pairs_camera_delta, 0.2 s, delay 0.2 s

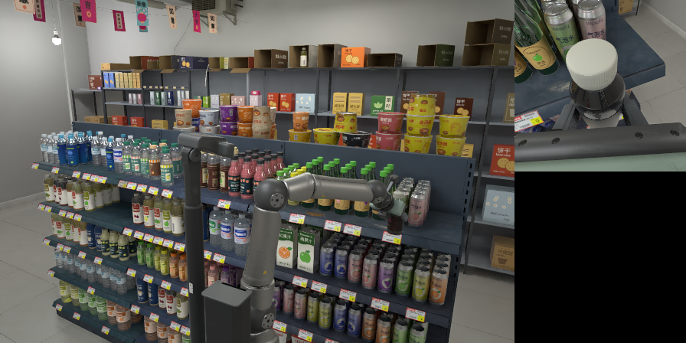R 512 162 1363, 58 43 69, 69 18 -70, 53. Base. Camera 896, 0 -97 -25

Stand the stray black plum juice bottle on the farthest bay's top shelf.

position x=-1 y=-1 z=+0 rotation rx=+0.0 ry=+0.0 rz=-0.1 grip=-4 | base forward=+0 left=-28 turn_left=+0.0
